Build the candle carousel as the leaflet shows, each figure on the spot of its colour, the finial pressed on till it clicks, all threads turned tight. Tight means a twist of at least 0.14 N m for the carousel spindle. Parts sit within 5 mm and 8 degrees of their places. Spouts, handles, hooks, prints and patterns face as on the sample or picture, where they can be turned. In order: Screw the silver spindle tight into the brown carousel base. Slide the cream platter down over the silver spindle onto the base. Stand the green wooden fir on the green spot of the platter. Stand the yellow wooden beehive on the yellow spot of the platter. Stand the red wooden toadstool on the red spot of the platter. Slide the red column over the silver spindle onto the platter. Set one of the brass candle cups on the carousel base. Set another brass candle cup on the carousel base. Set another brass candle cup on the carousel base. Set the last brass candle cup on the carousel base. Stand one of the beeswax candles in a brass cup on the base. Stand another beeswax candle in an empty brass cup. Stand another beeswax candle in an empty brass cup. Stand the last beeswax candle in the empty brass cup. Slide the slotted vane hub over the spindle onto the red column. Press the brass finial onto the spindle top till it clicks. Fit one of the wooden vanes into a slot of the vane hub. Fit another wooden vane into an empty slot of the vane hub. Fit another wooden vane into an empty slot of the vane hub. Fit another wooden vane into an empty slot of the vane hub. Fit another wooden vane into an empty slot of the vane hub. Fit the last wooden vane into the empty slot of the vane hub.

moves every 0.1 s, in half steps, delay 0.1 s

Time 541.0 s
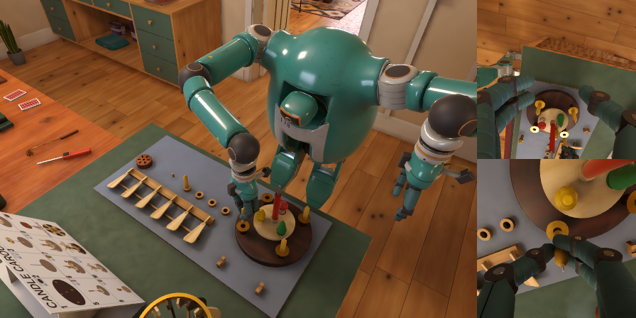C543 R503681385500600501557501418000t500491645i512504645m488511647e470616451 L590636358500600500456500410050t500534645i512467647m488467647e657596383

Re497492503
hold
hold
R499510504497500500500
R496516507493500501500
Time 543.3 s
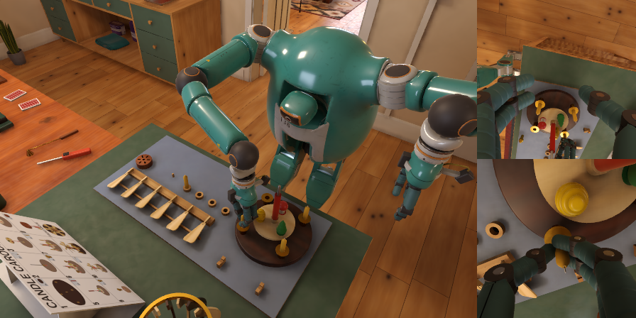C543 R502690386499600493557495418000t500492644i512503645m488511646e467620454 L590636358500600500457500410050t500534645i512467647m488467647e657596383

R500500500t500505497i500500499m500494497
Rt500496500i500509501m500502499
Rt500489501i500514502m500507500
Rt500488502i500515502m500507501
Ri500515503m500506501
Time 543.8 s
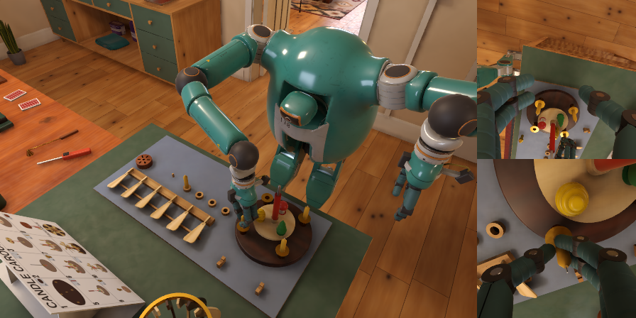C543 R502690386499600494557496418006t500488644i512508645m488514646e467620454 L590636358500600500457500410050t500534645i512467647m488467647e658596383

Rt500497500i500513502
Rt500499500i500511502
hold
Ri500508501m500498499
R500500500i500499500m500498499
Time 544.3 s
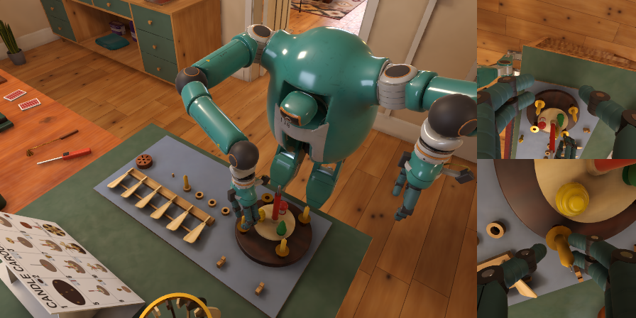C543 R502690386499600494557496418025t500480645i512523647m488521647e467620454 L590636358500600500457500410050t500534645i512467647m488467647e658596383

Ri500495499
hold
R500496500i500496500m500499500
R500478500
R500454500
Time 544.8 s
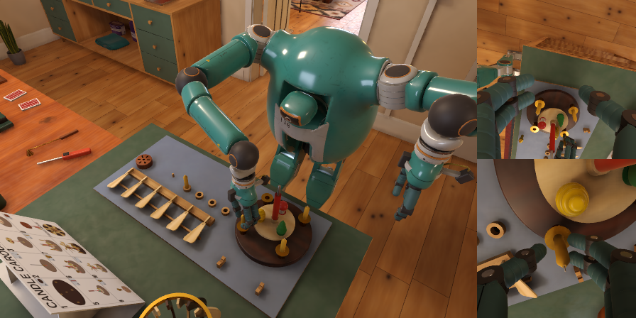C543 R503689386499600494557496418022t500480645i512520647m488519646e467619454 L590636358500600500457500410050t500534645i512467647m488467647e658596383

R499438501i500499500
R496434507e494458506
R478448523503500500500
R455466543
R438490560
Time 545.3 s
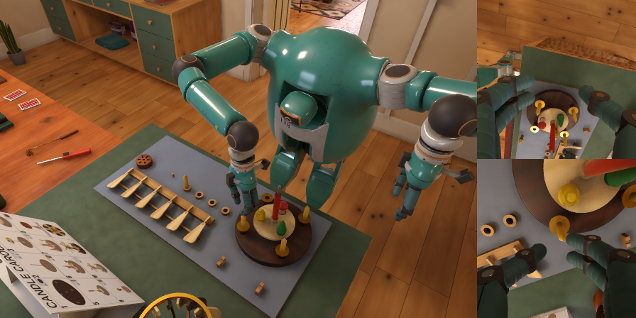C543 R499674389499600495557496418022t500480645i512519647m488519646e462610459 L590636358500600500457500410050t500534645i512467647m488467647e658596383

R427506569503500500500
R423516573504500499500
R424516572e447498577
R426516570504500499500
R427516572
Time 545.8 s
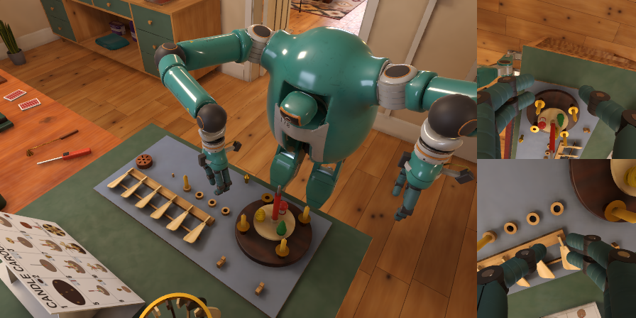C543 R479676409499600496557497418022t500480645i512519647m488519646e446610480 L590637358500600500457500410050t500534645i512467647m488467647e657596383

R427514572503500500500
R426516570503500500500
R429518567
R436520560503500500500e485494567
R458526540
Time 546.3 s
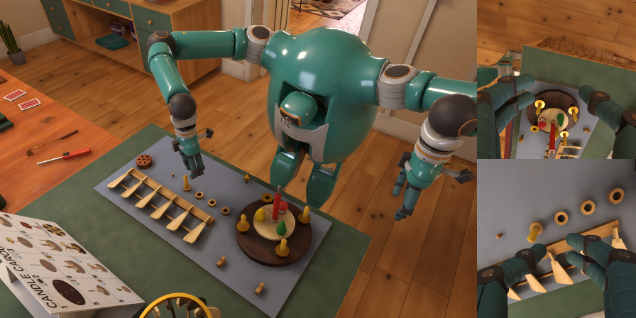C543 R459681428500600499557499418022t500480645i512519647m488519646e439611501 L590636358500600500457500410050t500534645i512467647m488467647e658596383

R482530519
R494522506
hold
hold
hold
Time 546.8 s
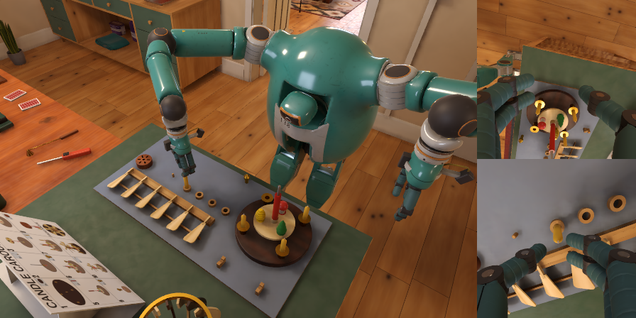C543 R455685432500600500557500418022t500480645i512519647m488519646e438612504 L590636358500600500457500410050t500534645i512467647m488467647e658596383

R499518499503500500500
R499536499
R499546499
R499546499t500504500i500495500m500497500
R500538500t500505500m500496500
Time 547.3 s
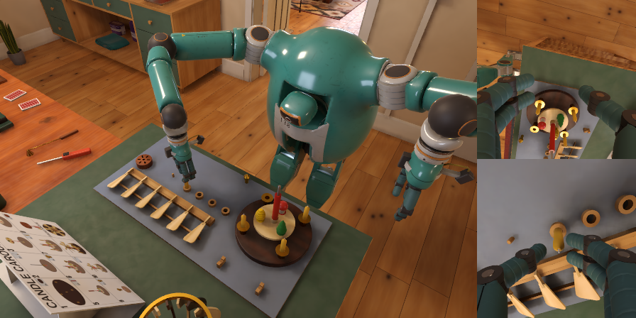C543 R455693432500600501557501418021t500480645i512519647m488519646e438615502 L590636358500600500457500410050t500534645i512467647m488467647e658596383

R501528501t500505500i500494500m500496500
R500514500t500505500i500494500m500496500
Rt500505500i500494500m500496500
Rt500505500i500494500m500496500
Rt500505500i500494499m500496500
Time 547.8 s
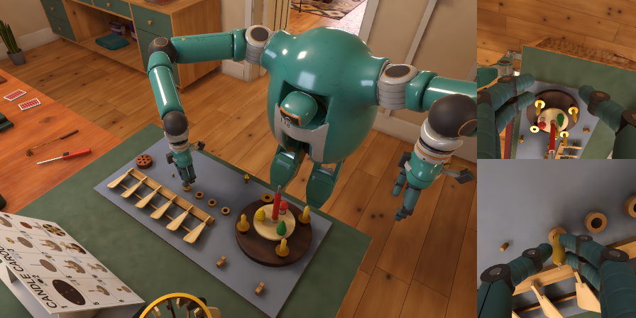C543 R455698432500600501557501418006t500488646i512510647m488513646e438618501 L590636358500600500457500410050t500534645i512467647m488467647e658596383

Rt500499500i500499499m500495500
Rt500504498i500496498m500497499
Rt500510495i500493497m500494497
Rt500513495i500492497m500494497
R500498500t500509496i500493497m500495497
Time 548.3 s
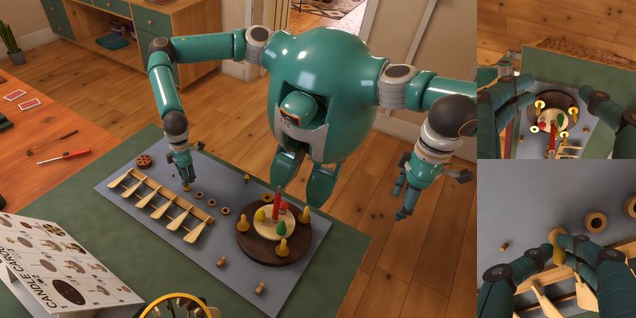C543 R455698432500600501557501418002t500490645i512507646m488511646e438618501 L590636358500600500457500410050t500534645i512467647m488467647e658596383

R500492500
R500480500
R503460500m500494498
R510446498
R541454490
